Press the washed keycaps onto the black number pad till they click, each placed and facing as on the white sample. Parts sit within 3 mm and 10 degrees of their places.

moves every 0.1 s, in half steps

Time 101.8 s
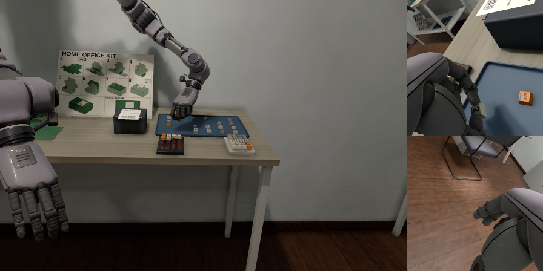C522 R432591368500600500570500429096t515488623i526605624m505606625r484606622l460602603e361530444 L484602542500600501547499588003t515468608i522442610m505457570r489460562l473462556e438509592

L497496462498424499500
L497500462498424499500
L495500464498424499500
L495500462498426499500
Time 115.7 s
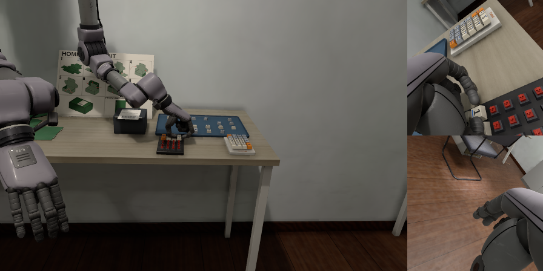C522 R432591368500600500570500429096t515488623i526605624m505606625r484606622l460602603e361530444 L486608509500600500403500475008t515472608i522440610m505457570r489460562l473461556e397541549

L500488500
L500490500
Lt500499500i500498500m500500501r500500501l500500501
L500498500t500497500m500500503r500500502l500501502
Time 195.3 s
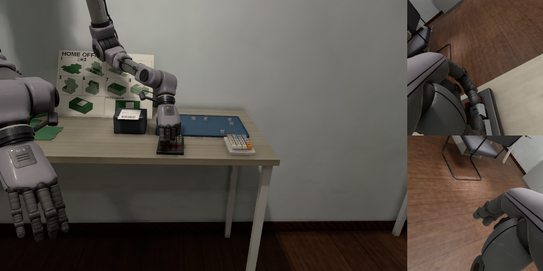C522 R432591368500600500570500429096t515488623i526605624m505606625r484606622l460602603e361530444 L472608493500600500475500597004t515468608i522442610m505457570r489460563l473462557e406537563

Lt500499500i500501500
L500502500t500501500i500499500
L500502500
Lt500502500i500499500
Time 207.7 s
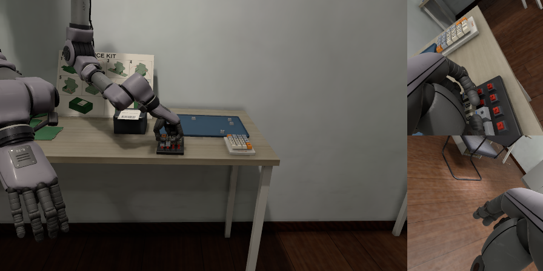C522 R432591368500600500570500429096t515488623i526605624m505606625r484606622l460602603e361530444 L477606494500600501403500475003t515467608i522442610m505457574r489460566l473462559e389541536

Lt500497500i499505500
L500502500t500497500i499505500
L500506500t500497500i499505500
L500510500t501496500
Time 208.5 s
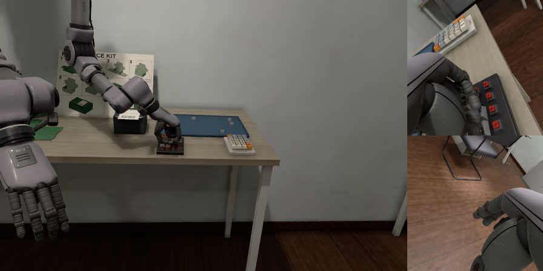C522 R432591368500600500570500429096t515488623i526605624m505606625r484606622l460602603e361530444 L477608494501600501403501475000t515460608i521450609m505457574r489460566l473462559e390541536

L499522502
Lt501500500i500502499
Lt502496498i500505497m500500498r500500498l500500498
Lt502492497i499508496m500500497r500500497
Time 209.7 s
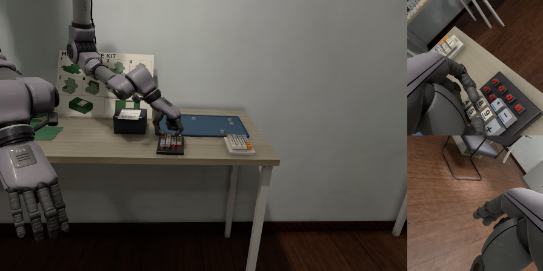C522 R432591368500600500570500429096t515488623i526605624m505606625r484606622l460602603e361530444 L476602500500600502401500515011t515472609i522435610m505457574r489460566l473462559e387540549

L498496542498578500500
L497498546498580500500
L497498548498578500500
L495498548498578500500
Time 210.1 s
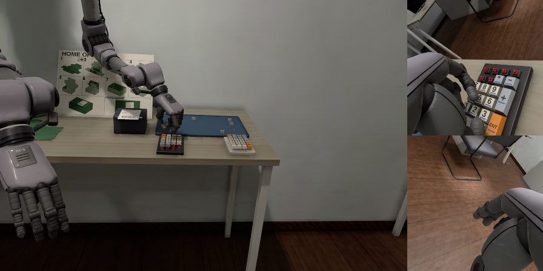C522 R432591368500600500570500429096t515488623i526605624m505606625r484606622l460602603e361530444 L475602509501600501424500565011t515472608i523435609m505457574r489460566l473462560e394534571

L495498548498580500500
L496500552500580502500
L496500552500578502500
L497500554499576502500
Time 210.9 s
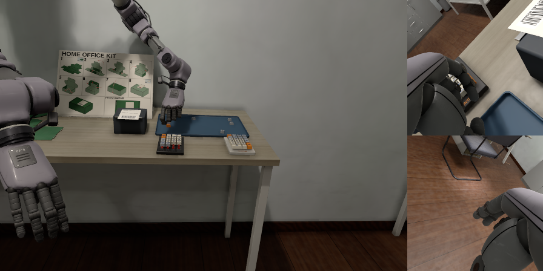C522 R432591368500600500570500429096t515488623i526605624m505606625r484606622l460602603e361530444 L473602532501600500525499597011t515472608i523435609m505457574r489460566l473462560e428510597

L495498573499578502500
L494500578500578502500
L493500582503578503500
L491502589503576503500
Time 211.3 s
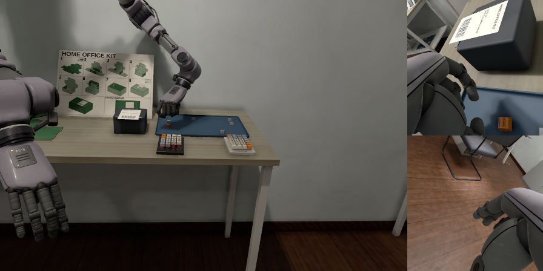C522 R432591368500600500570500429096t515488623i526605624m505606625r484606622l460602603e361530444 L471602548501600499572500569011t515472608i523435609m505457574r489460566l473462560e435506597

L491510591502566501500
L492522584502556501500
L494532559502536501500
L497534532502518501500
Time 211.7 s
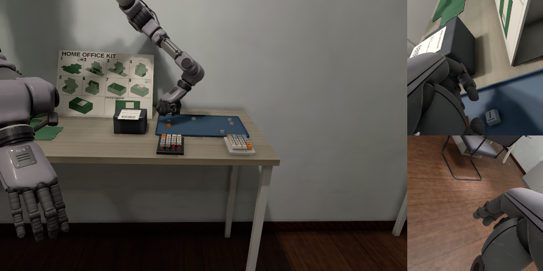C522 R432591368500600500570500429096t515488623i526605624m505606625r484606622l460602603e361530444 L470606562500600499591500542011t515472608i523435609m505457574r489460566l473462560e435509594

L498524511502506501500
L499510504
hold
hold
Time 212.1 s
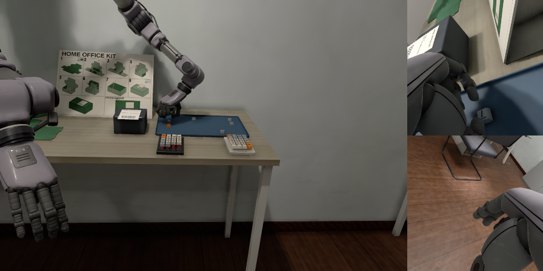C522 R432591368500600500570500429096t515488623i526605624m505606625r484606622l460602603e361530444 L470609563500600500592500540011t515472608i523435609m505457574r489460566l473462560e434512592

hold
L500510500
L500518500
L500520498
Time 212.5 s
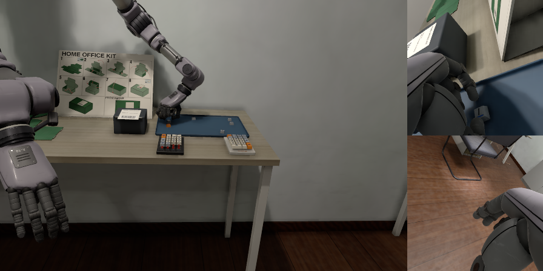C522 R432591368500600500570500429096t515488623i526605624m505606625r484606622l460602603e361530444 L470611563500600500592500540011t515472608i523435609m505457574r489460566l473462560e434514590

L500516500t500497500i500502500
L500510500t500494500i499505500
L500506500
Li499505500
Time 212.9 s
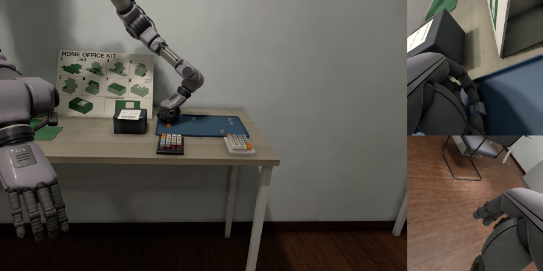C522 R432591368500600500570500429096t515488623i526605624m505606625r484606622l460602603e361530444 L470613563500600500592500540004t515467608i522439610m505457574r489460566l473462560e433516588

Li499505500
Lt500503500i500501500
Lt500501499i500500499m500500498r500500499l500500499
Lr500500498l500500498
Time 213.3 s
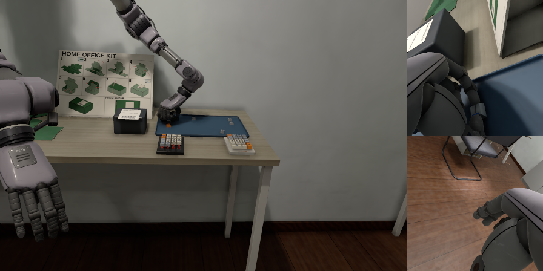C522 R432591368500600500570500429096t515488623i526605624m505606625r484606622l460602603e361530444 L470613563500600500592500540005t515469608i522441609m505457573r489460566l473462559e433516588

Lt501498499i500503499m500500497r500500497
Ll500500498
hold
L500496500t500498500m500500499r500500499
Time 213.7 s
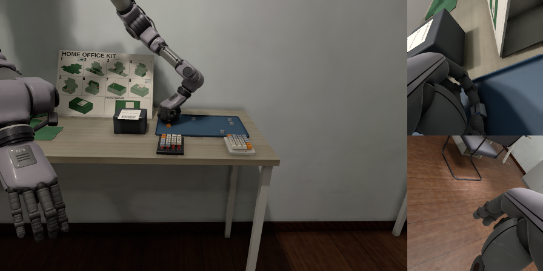C522 R432591368500600500570500429096t515488623i526605624m505606625r484606622l460602603e361530444 L470613563500600500592500540004t516468608i522442609m505457571r489460563l473462557e433516588

L501478498
L502458489500494500500
L506448457500474500500
L512450421500454500500
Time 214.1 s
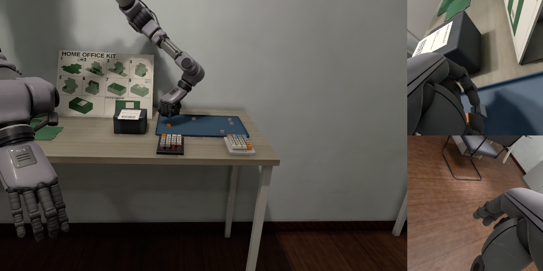C522 R432591368500600500570500429096t515488623i526605624m505606625r484606622l460602603e361530444 L471604557500600501586499551004t515468608i522442609m505457570r489460562l473462557e435510594

L517470395498440500500
L520488382498434500500
L519498376498430500500
L519500376498428500500
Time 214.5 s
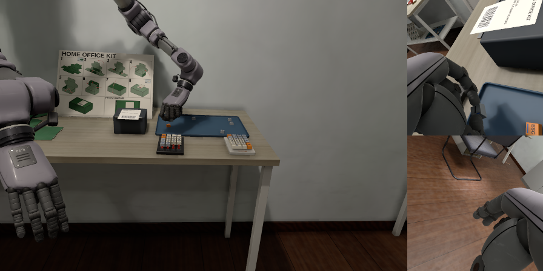C522 R432591368500600500570500429096t515488623i526605624m505606625r484606622l460602603e361530444 L475602534499600501554500584004t515468608i522442609m505457570r489460562l473462557e434512592

L521502375498428499500
L520502378498430499500
L520500378500432498500
L519500382500434498500
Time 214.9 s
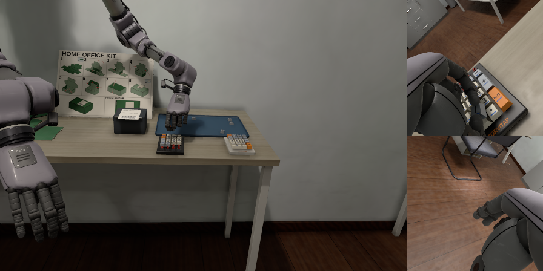C522 R432591368500600500570500429096t515488623i526605624m505606625r484606622l460602603e361530444 L479602509499600501508500600004t515468608i522442609m505457570r489460562l473462557e426524582

L518502397500442498500
L514508414500450498500
L509516444500468498500
L505520468500482498500
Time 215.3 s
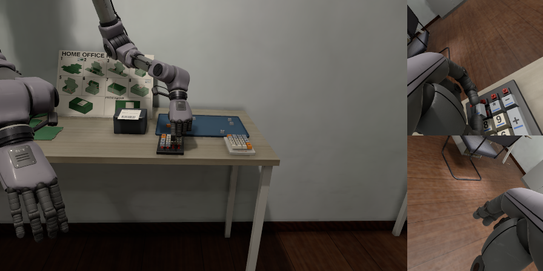C522 R432591368500600500570500429096t515488623i526605624m505606625r484606622l460602603e361530444 L482604494499600500478500598004t515468608i522442609m505457570r489460562l473462557e417535566

L503516487
hold
L498502500501500498500
L499500502
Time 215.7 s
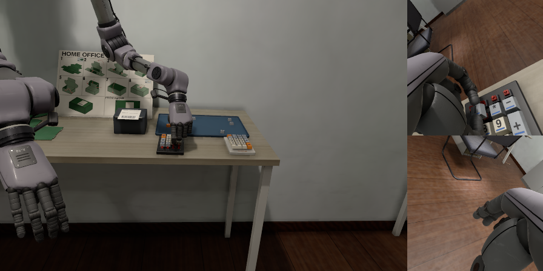C522 R432591368500600500570500429096t515488623i526605624m505606625r484606622l460602603e361530444 L482605493500600500476500597004t515468608i522442609m505457570r489460562l473462557e415536563

hold
L500502500
L500506500
L500512500500498500500
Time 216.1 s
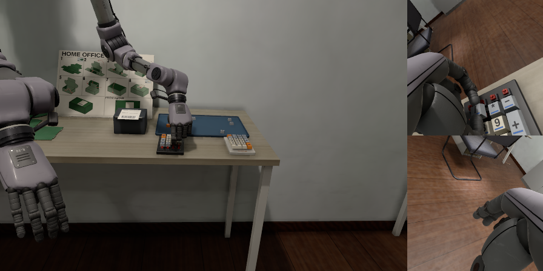C522 R432591368500600500570500429096t515488623i526605624m505606625r484606622l460602603e361530444 L482606493500600500476500597004t515468608i522442609m505457570r489460562l473462557e415536563

L500512500
L500510500
hold
hold
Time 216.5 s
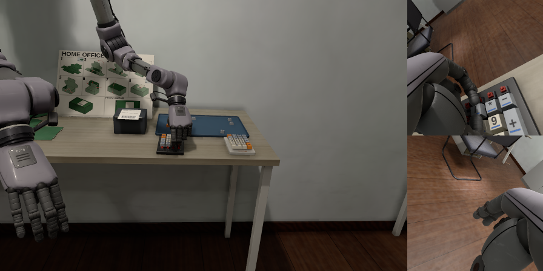C522 R432591368500600500570500429096t515488623i526605624m505606625r484606622l460602603e361530444 L482608493500600500475500597004t515468608i522442609m505457570r489460562l473462557e415537562

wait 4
L502502500i500501500
Lt500499500
L500502498t500501500i500499500
L500502498
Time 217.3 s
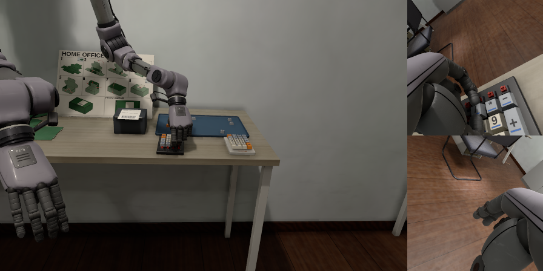C522 R432591368500600500570500429096t515488623i526605624m505606625r484606622l460602603e361530444 L482608493500600500475500597004t515468608i522442610m505457570r489460562l473462557e415537561

L500502500t500502500i500499500
Li500498500
Lt500503500i500497500
L500492500t500503500i500497500
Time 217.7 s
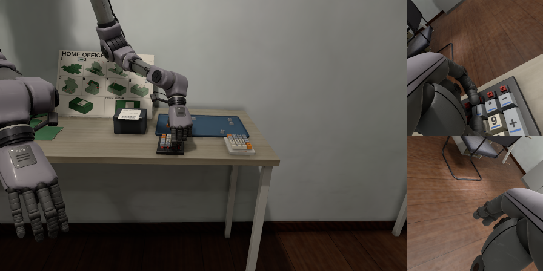C522 R432591368500600500570500429096t515488623i526605624m505606625r484606622l460602603e361530444 L482608493500600500475500597007t515470608i522440609m505457570r489460562l473462557e415537561

L500486500t500503500
L500488500
Lt500499500i500499500m500500502r500500501l500500501
Lt500498500m500500503r500500502l500500502
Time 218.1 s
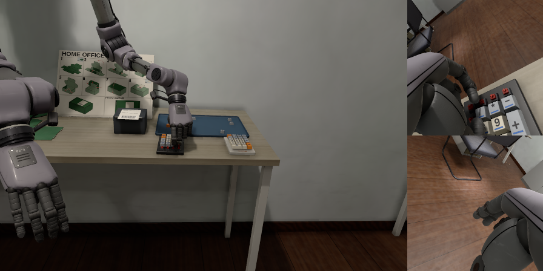C522 R432591368500600500570500429096t515488623i526605624m505606625r484606622l460602603e361530444 L482606493500600500475500597010t515472608i522438610m505457571r489460563l473462557e415536562

Lr500500503l500500502
Lt500498500i500502500m500500502r500500503l500500502
Lt500495500i499505500
L498498500
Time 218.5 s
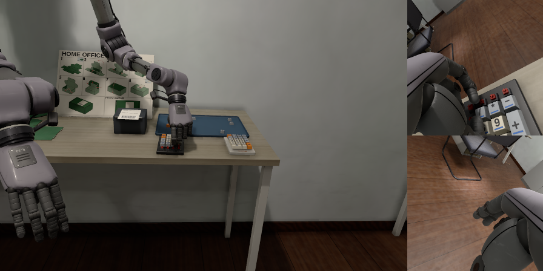C522 R432591368500600500570500429096t515488623i526605624m505606625r484606622l460602603e361530444 L482606493500600500475500597006t515469608i522440610m505457574r489460566l473462559e415536562

Li499505500
Lt500498500i499505500
L500504500t500498500i499505500
L500508500t500497500i499505499
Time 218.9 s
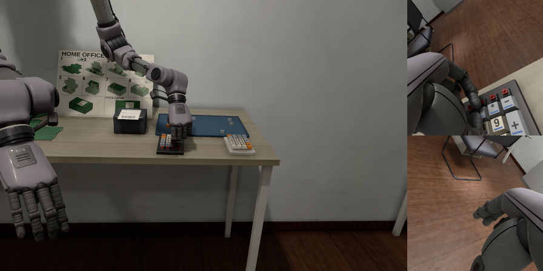C522 R432591368500600500570500429096t515488623i526605624m505606625r484606622l460602603e361530444 L482606493500600500475500597000t515465608i521446610m505457574r489460566l473462560e415536562

L500510500t500496500i500504499
L500512500t500496500i500503500
L500514500t500496500
L500516500t500496500
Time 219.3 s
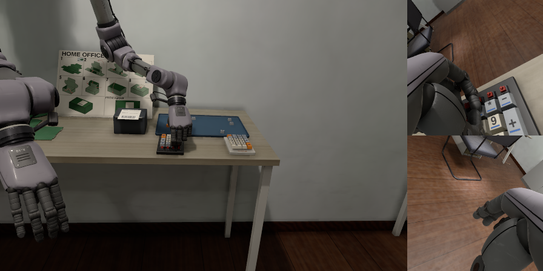C522 R432591368500600500570500429096t515488623i526605624m505606625r484606622l460602603e361530444 L482608493500600500475500597000t515461608i521450609m505457574r489460566l473462560e415537561

L500520500
L498522500
L498520500
hold
Lt500498501
hold
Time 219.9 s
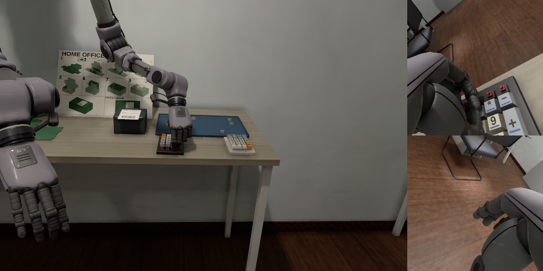C522 R432591368500600500570500429096t515488623i526605624m505606625r484606622l460602603e361530444 L482609493500600500475500597000t516461607i521451608m505457574r489460566l473462560e415537561

L499516502t500502502i501493502
L499492502t500506502i501487502
L504466507500494500500t500511503i502482502
L536458538500470500500t500514503i502484501
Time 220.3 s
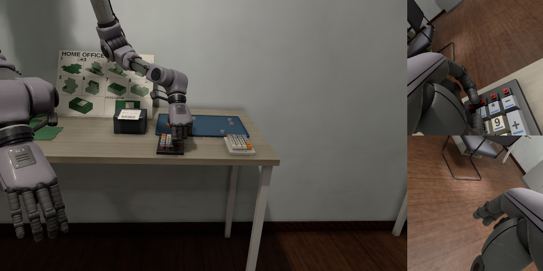C522 R432591368500600500570500429096t515488623i526605624m505606625r484606622l460602603e361530444 L483604494500600500472500596008t516469609i522436609m505457574r489460566l473462560e415536563

L572468577500444500500t500508500i501495500
L592486599500428500500t500502499i500501500
L595496600500424500500t500498499
L595500600500422498500i500502500
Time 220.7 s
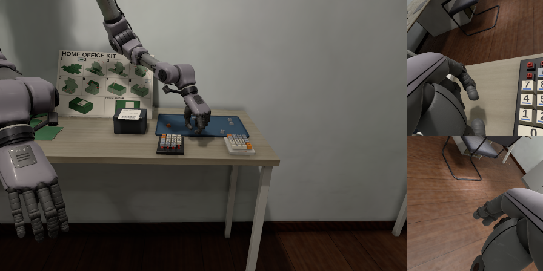C522 R432591368500600500570500429096t515488623i526605624m505606625r484606622l460602603e361530444 L501602514499600500429499571013t516473608i523434609m505457574r489460566l473462560e420530574

L597500604500422498500
L597500604501422498500
L594500598501424498500
L583510585501432498500
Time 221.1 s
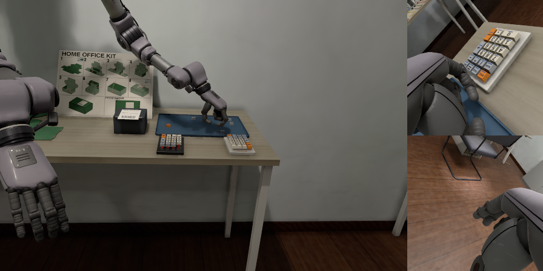C522 R432591368500600500570500429096t515488623i526605624m505606625r484606622l460602603e361530444 L520602534499600499403499524011t516472608i523435609m505457574r489460566l473462560e427527577

L569522572501444498500
L544532547502464500500
L522536523502480500500
L506524507
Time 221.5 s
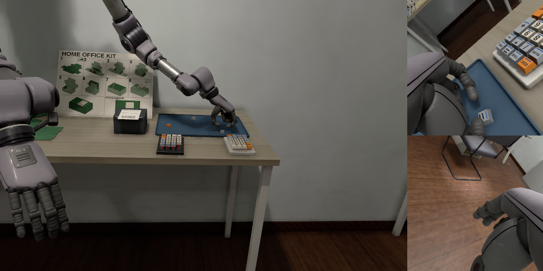C522 R432591368500600500570500429096t515488623i526605624m505606625r484606622l460602603e361530444 L528608543499600499400499501011t516472608i523435609m505457574r489460566l473462560e433528570

L500510502
hold
hold
L500510500500502500500
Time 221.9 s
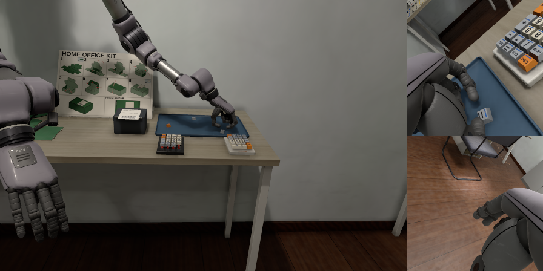C522 R432591368500600500570500429096t515488623i526605624m505606625r484606622l460602603e361530444 L528609543500600500400500501011t516472608i523435609m505457574r489460566l473462560e433528568

L500518500
L500520500500502500500
L500516500i500502500
L500510502t500497500i500505500
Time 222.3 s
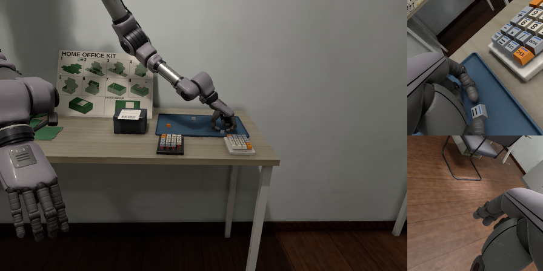C522 R432591368500600500570500429096t515488623i526605624m505606625r484606622l460602603e361530444 L528612543500600500400500502011t516472608i522436610m505457574r489460566l473462560e433529566

L500506500
Lt500496500i500505500
Lt500497500i500505500
Lt500497500i500505500
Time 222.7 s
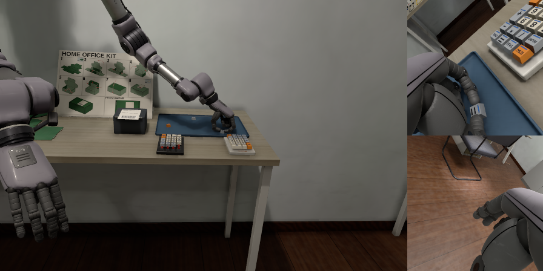C522 R432591368500600500570500429096t515488623i526605624m505606625r484606622l460602603e361530444 L528613543500600500400500502004t516468609i522442610m505457574r489460566l473462560e433530565

Lt500501500i500501500
Lt500500499i500501499m500500499r500500498l500500499
Lm500500498l500500498
Lt500497499i500503499m500500497r500500497
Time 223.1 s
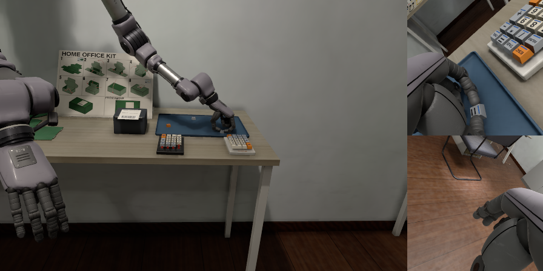C522 R432591368500600500570500429096t515488623i526605624m505606625r484606622l460602603e361530444 L528613543500600500400500502005t515469608i522443610m505457573r489460564l473462558e433530565

Ll500500498
L500496500i500502499
L497476497500504500500m500500499
L492456494500512500500
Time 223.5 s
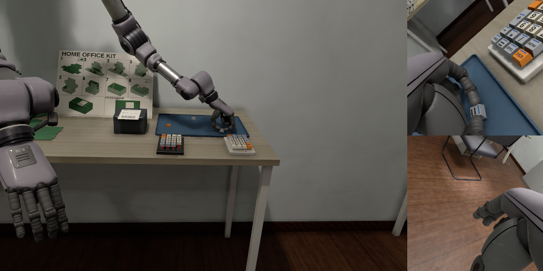C522 R432591368500600500570500429096t515488623i526605624m505606625r484606622l460602603e361530444 L528610543500600500400500504004t515469608i522443610m505457571r489460563l473462557e433529567

L478448479500534500500
L464458463500556500500
L456472453500570500500
L453486452498574500500
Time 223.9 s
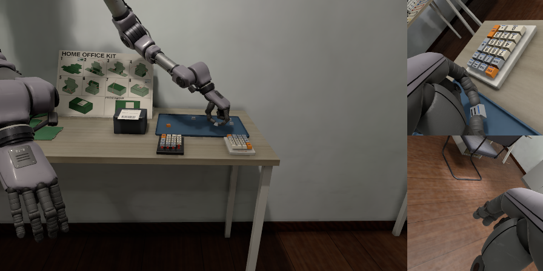C522 R432591368500600500570500429096t515488623i526605624m505606625r484606622l460602603e361530444 L521602535500600501410500543004t515469608i522443610m505457570r489460563l473462557e430525578

L455494449498574500500
L455498449498574500500
L453500450499574502500
L453500450499574502500
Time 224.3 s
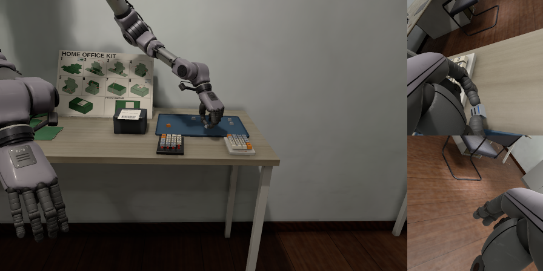C522 R432591368500600500570500429096t515488623i526605624m505606625r484606622l460602603e361530444 L511602525500600500443500582004t515469608i522443610m505457570r489460563l473462557e432522581

L455498449500574502500
L454498447498574500500
L454500447499576502500
L453500450499576502500
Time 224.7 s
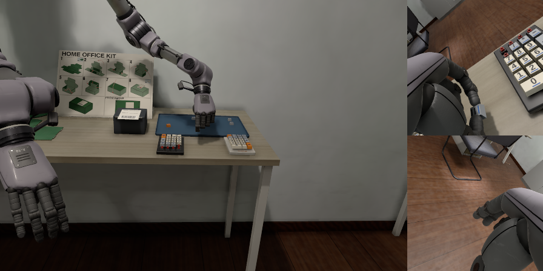C522 R432591368500600500570500429096t515488623i526605624m505606625r484606622l460602603e361530444 L501602515501600500492500600004t515469608i522443610m505457570r489460563l473462557e436523576

L455498449499574502500
L453500450500574502500
L455500449500574502500
L454500447500574502500
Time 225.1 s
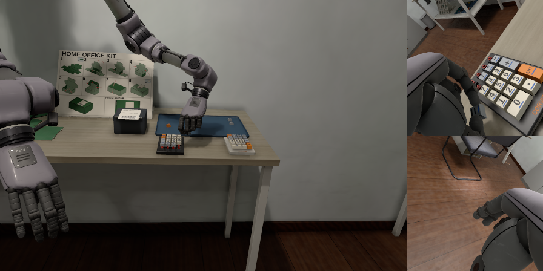C522 R432591368500600500570500429096t515488623i526605624m505606625r484606622l460602603e361530444 L492602504501600500544500590004t515469608i522443610m505457570r489460563l473462557e438528564

L455500449500574502500
L452500448500574502500
L452500448500574502500
L455502451502570501500
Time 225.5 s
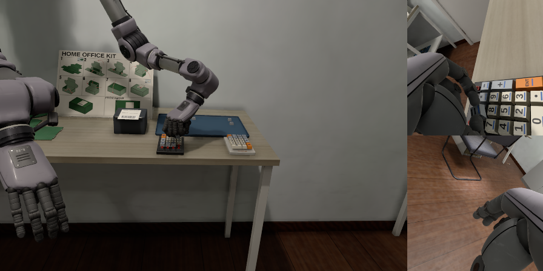C522 R432591368500600500570500429096t515488623i526605624m505606625r484606622l460602603e361530444 L483602494500600499582500557004t515469608i522443610m505457570r489460563l473462557e438532545

L460504456502562500500
L466506461502554500500
L477514475502536501500
L488520484502522501500
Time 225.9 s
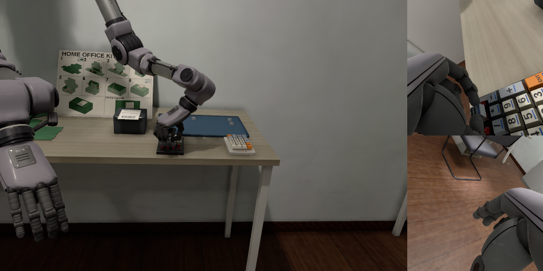C522 R432591368500600500570500429096t515488623i526605624m505606625r484606622l460602603e361530444 L477604488500600500596500527004t515469608i522443610m505457570r489460563l473462557e435534530

L495514495
hold
L498500500500500500500
hold
L500502498
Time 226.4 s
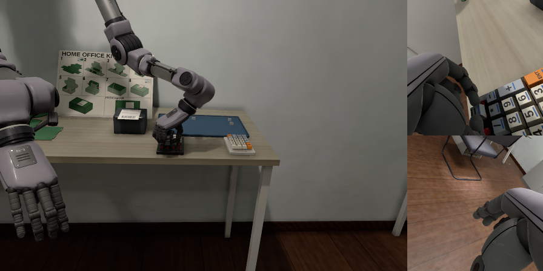C522 R432591368500600500570500429096t515488623i526605624m505606625r484606622l460602603e361530444 L476605487500600500597500525004t515469608i522443610m505457570r489460563l473462557e435533527

L500506500
L500512500500502500500
L500512500
L502510500
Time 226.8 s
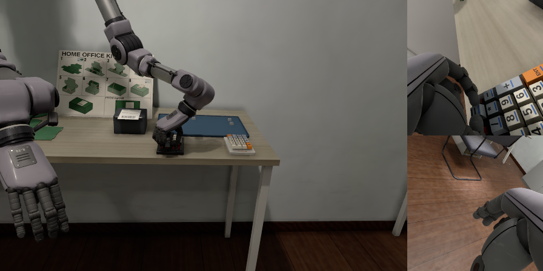C522 R432591368500600500570500429096t515488623i526605624m505606625r484606622l460602603e361530444 L476607487500600500597500524004t515469608i522443610m505457570r489460563l473462557e435533526

hold
hold
L498500500
hold
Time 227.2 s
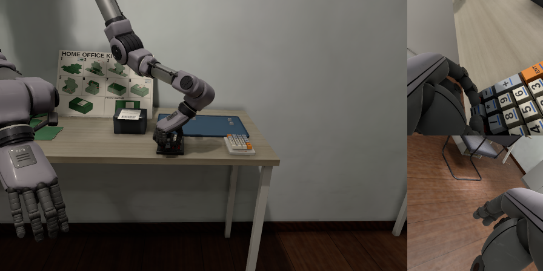C522 R432591368500600500570500429096t515488623i526605624m505606625r484606622l460602603e361530444 L476608487500600500597500524004t515469608i522443610m505457570r489460563l473462557e436533526

hold
hold
L500502500493502504500
L500502500487502507500t501498499
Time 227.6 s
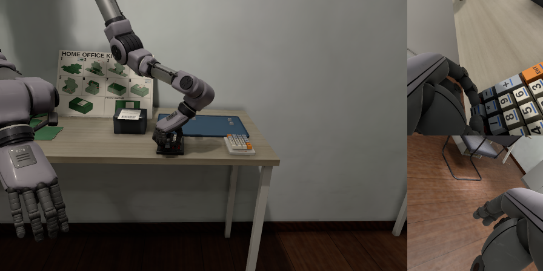C522 R432591368500600500570500429096t515488623i526605624m505606625r484606622l460602603e361530444 L476608487499600498597501523004t515469608i522443610m505457570r489460563l473462557e436533526

Lt500499500i500501500
L500502500497500503500t500501500i500499500
Li500499500
Lt500501500i500498500
